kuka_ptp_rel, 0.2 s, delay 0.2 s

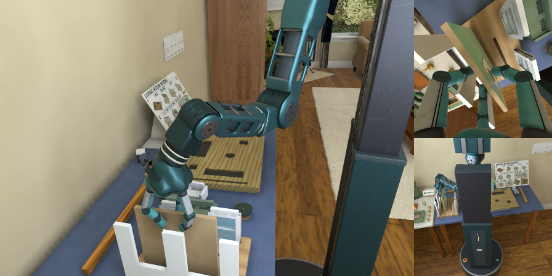R joints -65 14 95 -18 -73 -153, 293 384 187, 0 0 -100, -79 -61 0, 38, tips 0 -27 153, 24 14 152, -24 14 152. Torso joints 835. Base. Camera 13 805 631, 37 -82 -44, -92 -39 -5

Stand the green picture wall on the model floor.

GRIP(27.8)
SET_thumb({thumb_x 0.0, thumb_y 3.0, thumb_z 0.0})
SET_index({index_x -2.2, index_y -1.1, index_z -0.8})
SET_middle({middle_x 2.0, middle_y -1.0, middle_z 0.0})
